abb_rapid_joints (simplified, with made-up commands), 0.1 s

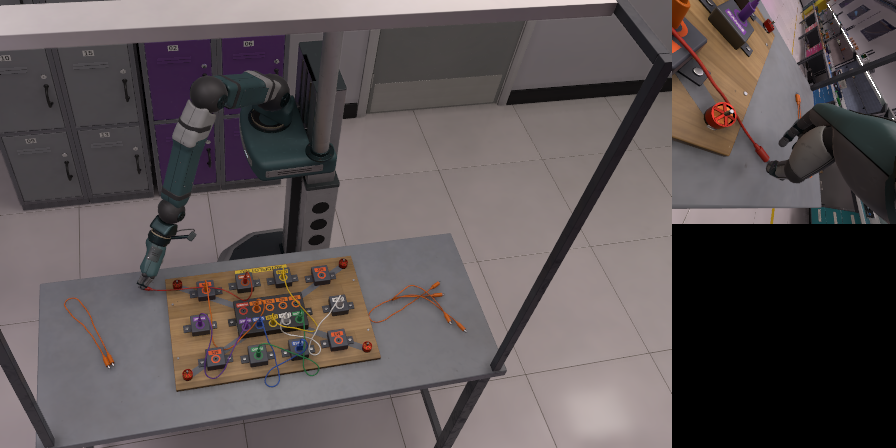R joints -42 51 104 -18 -30, 509 399 47, 32 -12 -94, 41 91 3, 16, tips 15 25 125, 15 69 126, 6 44 74. Torso joints 744. Base. Camera 455 1681 1846, -24 -59 -77, -96 26 10
MoveAbsJ [-42.0,51.1,104.3,-18.3,-30.1], v10, fine, tool0;
g_MoveTo 16.1;
Set_thumb [14.7,25.2,124.6];
Set_index [15.2,68.7,125.6];
Set_middle [6.4,43.9,74.1];
Set_torso [743.7];
Set_base [0.0,0.0,0.0];

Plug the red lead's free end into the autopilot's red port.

MoveAbsJ [-42.0,51.3,104.2,-18.3,-30.1], v10, fine, tool0;
g_MoveTo 14.5;
Set_thumb [14.7,27.2,124.6];
Set_index [15.2,66.7,125.6];
Set_middle [6.3,44.0,73.8];
Set_base [-0.1,0.0,0.0];
